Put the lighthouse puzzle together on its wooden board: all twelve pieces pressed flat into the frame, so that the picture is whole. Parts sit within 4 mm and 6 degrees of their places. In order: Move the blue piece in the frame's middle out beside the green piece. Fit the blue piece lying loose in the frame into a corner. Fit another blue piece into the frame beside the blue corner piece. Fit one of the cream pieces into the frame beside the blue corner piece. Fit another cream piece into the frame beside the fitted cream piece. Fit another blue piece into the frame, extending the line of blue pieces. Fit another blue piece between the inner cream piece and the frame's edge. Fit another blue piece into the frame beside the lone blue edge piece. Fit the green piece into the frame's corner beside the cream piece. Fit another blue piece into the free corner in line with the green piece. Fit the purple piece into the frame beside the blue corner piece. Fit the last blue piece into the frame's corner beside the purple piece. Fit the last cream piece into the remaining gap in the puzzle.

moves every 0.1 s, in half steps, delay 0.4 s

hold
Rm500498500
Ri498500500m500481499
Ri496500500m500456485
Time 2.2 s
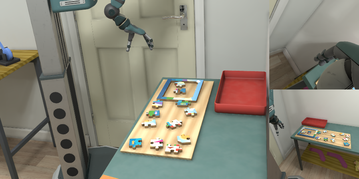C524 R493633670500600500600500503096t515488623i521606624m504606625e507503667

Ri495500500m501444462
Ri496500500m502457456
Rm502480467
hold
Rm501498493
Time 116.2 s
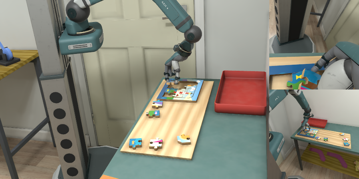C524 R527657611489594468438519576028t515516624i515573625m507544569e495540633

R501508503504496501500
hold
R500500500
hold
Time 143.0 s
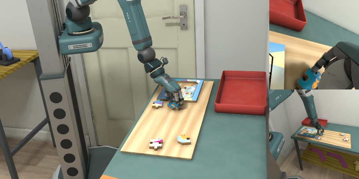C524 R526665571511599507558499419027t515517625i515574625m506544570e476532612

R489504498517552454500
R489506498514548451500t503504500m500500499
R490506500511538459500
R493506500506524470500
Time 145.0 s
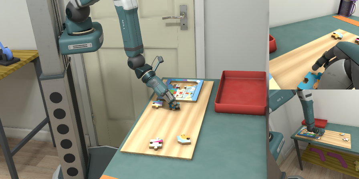C524 R526663572557582506512499401036t516511625i515582625m506544571e477536609

R522490617497434544500
R522500614496434538500
R521506608495438533500
R516510583495452521500
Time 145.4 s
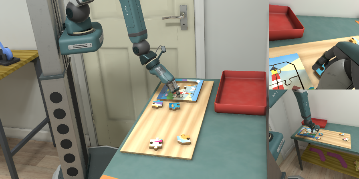C524 R527658590529594519541506409036t516512625i515582626m506544574e477525619

R512508557497468512500
R507506529498484506500
R504502512
hold
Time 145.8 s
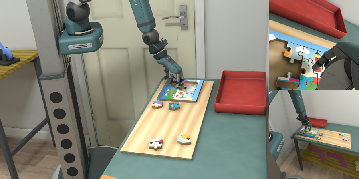C524 R530658611495598521574518435036t516512625i515582626m506544574e480520631

hold
R502500501
hold
R500504500
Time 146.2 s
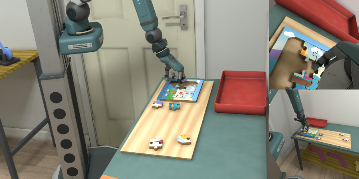C524 R530659616489598519579520442036t516512625i515582626m506544574e482521635

R500512500
R500518500
R500520500
R498516499
R499508497
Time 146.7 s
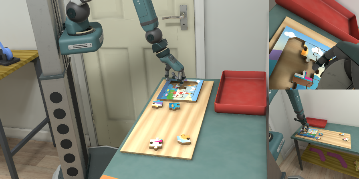C524 R530660616489598519579520442036t516512625i515582626m506544574e482521635

R498502496
R499500494500502500500
R499500494
R498500496
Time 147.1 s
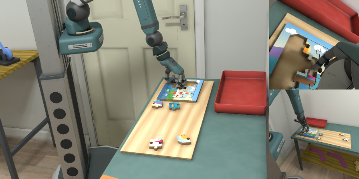C524 R530663616489598519579520442036t516512625i515582626m506544574e484523634

R498500496
hold
R500500500
R501498503i499501500
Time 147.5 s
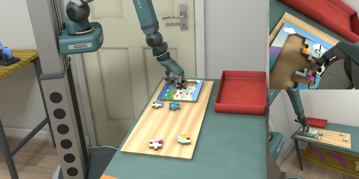C524 R530663615490598519579520441036t516512625i515582626m506544574e484524633

R501492503
R499484504
R501480503
R502482501
R502488501
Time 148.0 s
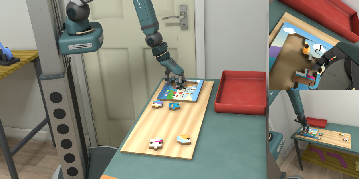C524 R530663615490598519579520441036t516512625i515582626m506544574e484524633

hold
hold
hold
R498498492497496501500t499497500i500503500
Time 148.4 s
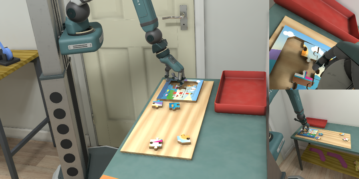C524 R530660616490598519579520441036t516512625i515582626m506544574e483521634

R498496482491490499500
R494494459482482495500
R490494440471474493500
R488496422460468492500t500499500
R486500411453462495500
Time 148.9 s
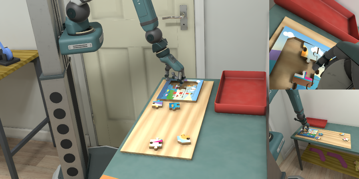C524 R530659615489598518579520442037t516511625i515582626m506544574e482521634

R485506405450462500500
R486510403449462504500
R486514406450466510500
R486516413453470512500
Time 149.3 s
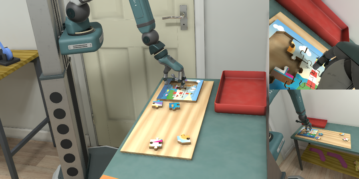C524 R529658604492600498589506454040t515509625i515585626m506544574e480521630

R489514434464478510500
R493510457477486506500
R495504479488492504500
R496502492
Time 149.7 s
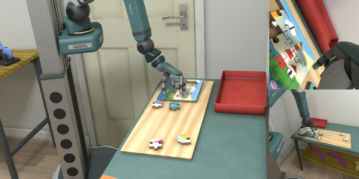C524 R527660583496592462598496479041t515508625i515585626m506544574e479526622

hold
hold
R500510500t500503500i500496500
R500518500
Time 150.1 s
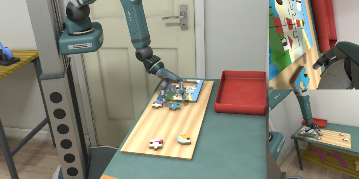C524 R525661573496584445600499491041t515508625i515585626m506544574e479531617

R500522500t500503500i500496500
R500520500t500503500i500495500
Rt500503500i500495500
Rt500503500i500495500
